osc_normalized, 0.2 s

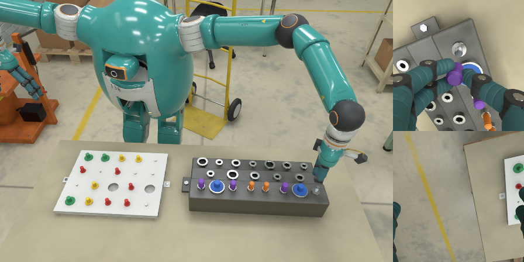R 340 -285 276, 0 0 -100, 0 100 0, 126, tips 0 -75 146, 12 74 147, -12 74 147. L 375 676 162, -5 1 -100, 97 -26 -5, 6, tips 0 11 145, 12 -12 146, -12 -12 146. Base. Camera 960 456 830, -71 -17 -69, -23 97 0

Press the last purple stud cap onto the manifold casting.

[0.000, 0.000, 0.000, 0.000, 0.000, 0.000, -1.00, 0.000, 0.000, 0.000, 0.000, 0.000, 0.000, 0.000, 0.000, 0.000, -0.002, 0.013, 0.005, 0.006, 0.006, -0.011, 1.00, 0.000, 0.000, 0.000, 0.000, 0.008, -0.004, 0.000, 0.000, 0.000, 0.000, 0.000, 0.000]
